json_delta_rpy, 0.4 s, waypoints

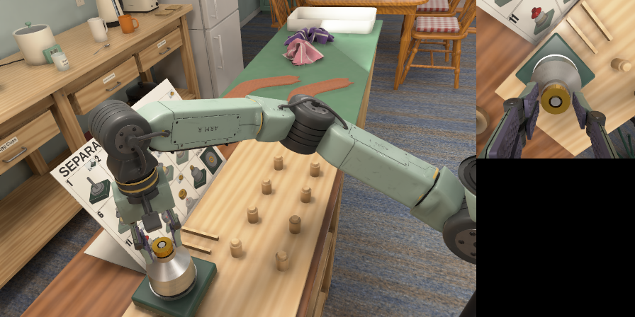R 750 238 160, 0 0 -100, -68 -73 0, 44. Base. Camera 418 532 648, 37 -70 -61, -91 -40 -9

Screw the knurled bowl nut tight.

{"arm": {"position": {"x": 0.5, "y": -0.8, "z": 1.0}, "rotation": {"roll": 0.0, "pitch": 0.0, "yaw": 51.3}}}
